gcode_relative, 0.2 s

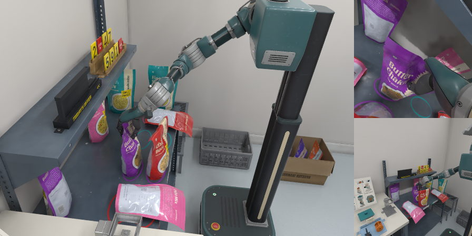R 553 175 165, 4 0 -100, 100 1 4, 16, tips 15 32 124, 21 64 126, 4 63 125, -12 65 121, -28 72 110. Base. Camera 317 1054 850, 5 -83 -55, -99 -9 5

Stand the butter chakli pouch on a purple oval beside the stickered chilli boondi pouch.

G91 G1 X-6.1 Y-5.1 Z2.6 A0.0 B0.0 C0.0 S55.7
M100 (thumb) -0.4 -11.7 -0.6
M100 (index) 0.0 9.1 -1.2
M100 (middle) 0.0 11.2 0.1
M100 (ring) 0.0 8.5 0.2
M100 (little) 0.2 11.2 0.1
